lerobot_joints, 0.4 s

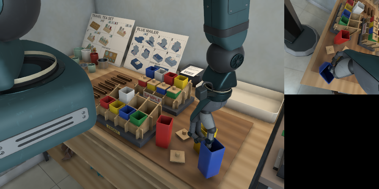R joints 20 46 120 14 -96, 405 -166 118, -15 -58 -80, 20 77 -60, 0, tips 18 57 117, 24 67 102, 4 69 109. Torso joints 748. Base. Camera 19 -326 498, 57 64 -51, 75 -67 0
{"j1.pos": 20.4, "j2.pos": 46.4, "j3.pos": 119.8, "j4.pos": 13.7, "j5.pos": -96.2, "grip.pos": 0, "thumb_x.pos": 18.5, "thumb_y.pos": 56.5, "thumb_z.pos": 117.2, "index_x.pos": 23.5, "index_y.pos": 67.4, "index_z.pos": 101.8, "middle_x.pos": 3.8, "middle_y.pos": 69.3, "middle_z.pos": 108.8, "t1.pos": 747.8, "forward.pos": 0.0, "left.pos": 0.0, "turn_left.pos": 0.0}

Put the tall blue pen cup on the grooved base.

{"j1.pos": 20.3, "j2.pos": 43.7, "j3.pos": 120.8, "j4.pos": 15.4, "j5.pos": -96.2, "grip.pos": 0, "thumb_x.pos": 18.9, "thumb_y.pos": 65.3, "thumb_z.pos": 111.9, "index_x.pos": 23.4, "index_y.pos": 66.7, "index_z.pos": 101.9, "middle_x.pos": 3.8, "middle_y.pos": 68.3, "middle_z.pos": 108.9, "t1.pos": 747.8, "forward.pos": 0.0, "left.pos": 0.0, "turn_left.pos": 0.0}
